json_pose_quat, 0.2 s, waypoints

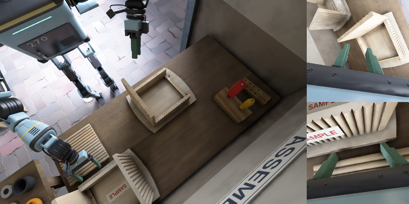R 751 -169 28, 64 7 -76, 11 -99 0, 100. L 505 308 382, 45 -37 -81, -62 52 -59, 37. Base. Camera 881 197 880, -32 12 -94, 51 86 -6
{"right": {"position": [0.751, -0.169, 0.028], "rotation": [0.018, -0.938, -0.050, -0.343], "gripper": 0.100}, "left": {"position": [0.505, 0.308, 0.382], "rotation": [0.132, -0.401, 0.863, -0.278], "gripper": 0.037}, "base": [0.000, 0.000, 0.000]}

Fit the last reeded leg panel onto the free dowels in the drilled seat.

{"right": {"position": [0.688, -0.177, 0.019], "rotation": [0.020, -0.939, -0.058, -0.338]}, "left": {"position": [0.504, 0.307, 0.382], "rotation": [0.131, -0.408, 0.859, -0.279]}, "base": [0.000, -0.001, 0.000]}
